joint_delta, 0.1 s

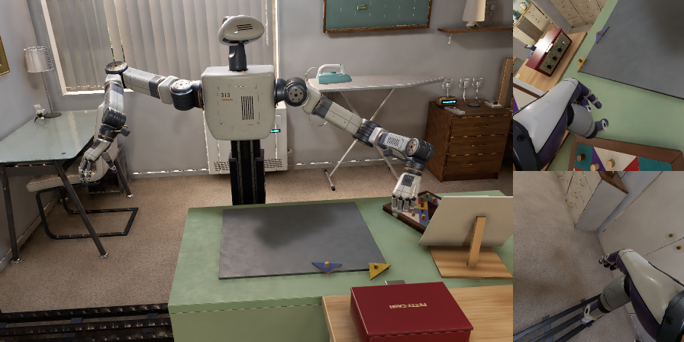R joints 67 119 -84 135 -130 55 -106, 320 -519 1021, 0 0 -100, 77 -64 0, 96, tips 15 -12 123, 21 106 124, 4 106 125, -13 107 122, -28 104 102. L joints 0 58 18 80 82 -79 -50, 451 562 923, -7 -1 -100, -84 53 5, 12, tips 15 -27 124, 15 -66 125, 7 -44 74, -9 -40 66, -21 -39 59. Torso joints 757. Base. Camera 1745 164 1684, -91 -6 -42, -4 100 -4

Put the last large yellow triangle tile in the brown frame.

R500500500500500499500500 L596483395517423533643501t500500500i500500500m500500499r500500500l500500499 B500500500
